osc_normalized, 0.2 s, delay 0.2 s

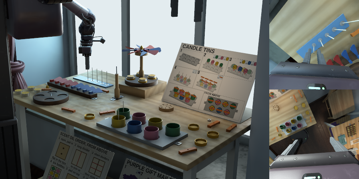R 393 -471 495, 0 0 -100, 0 -100 0, 110. L 481 556 84, 0 0 -100, -42 -91 0, 20. Base. Camera -346 -1497 665, 46 83 -31, 88 -48 0

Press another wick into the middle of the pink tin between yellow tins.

[0.000, 0.000, 0.000, 0.000, 0.000, 0.000, -1.00, 0.000, 0.001, -0.012, 0.000, 0.000, 0.000, 0.64, 0.000, 0.000, 0.000]
